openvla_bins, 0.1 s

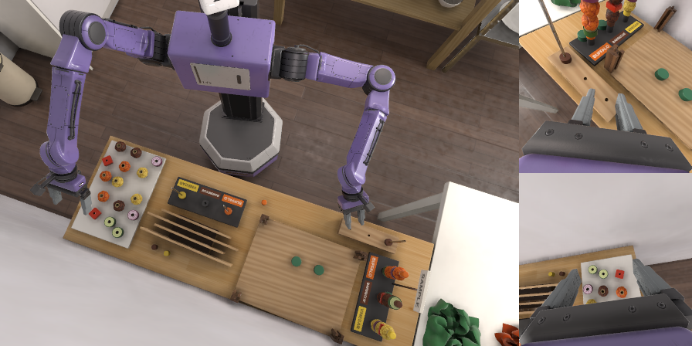R -593 99 1057, -19 75 64, -95 -31 8, 94. L 344 179 1207, 20 82 54, -96 28 -6, 39. Base. Camera 1303, 0 -23 -97

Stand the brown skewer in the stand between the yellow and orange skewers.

128 128 128 128 128 128 255 146 132 126 128 126 122 105 128 128 128
